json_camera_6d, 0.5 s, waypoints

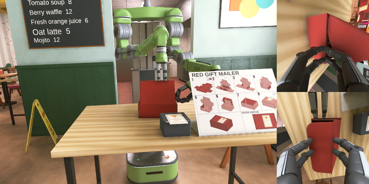R 138 -79 1044, 5 98 20, -11 20 -97, 55, tips 18 -35 146, 18 36 146, -18 36 146, -18 -35 146. L 240 44 1069, -74 63 23, -66 -75 -8, 0, tips 18 8 147, 18 -5 145, -18 0 144, -18 12 149. Base. Camera 368, -4 -98 -22
{"right": {"position": [0.138, -0.079, 1.044], "rotation": [0.992, -0.022, -0.121, -0.115, 0.201, -0.973], "gripper": 0.055, "thumb": [0.018, -0.035, 0.146], "index": [0.018, 0.036, 0.146], "middle": [-0.018, 0.036, 0.146], "ring": [-0.018, -0.035, 0.146]}, "left": {"position": [0.240, 0.044, 1.069], "rotation": [-0.119, 0.210, -0.970, -0.659, -0.748, -0.081], "gripper": 0.000, "thumb": [0.018, 0.008, 0.147], "index": [0.018, -0.005, 0.145], "middle": [-0.018, 0.000, 0.144], "ring": [-0.018, 0.012, 0.149]}, "base": [0.000, 0.000, 0.000]}

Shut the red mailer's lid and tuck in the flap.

{"right": {"position": [0.139, -0.059, 1.059], "rotation": [0.993, -0.016, -0.119, -0.112, 0.220, -0.969], "gripper": 0.054, "thumb": [0.018, -0.035, 0.146], "index": [0.018, 0.035, 0.147], "middle": [-0.018, 0.035, 0.146], "ring": [-0.018, -0.035, 0.147]}, "left": {"position": [0.236, 0.056, 1.074], "rotation": [-0.117, 0.221, -0.968, -0.672, -0.735, -0.086], "gripper": 0.000, "thumb": [0.018, -0.001, 0.144], "index": [0.018, 0.002, 0.143], "middle": [-0.018, 0.002, 0.143], "ring": [-0.018, -0.006, 0.142]}, "base": [0.000, 0.000, 0.000]}
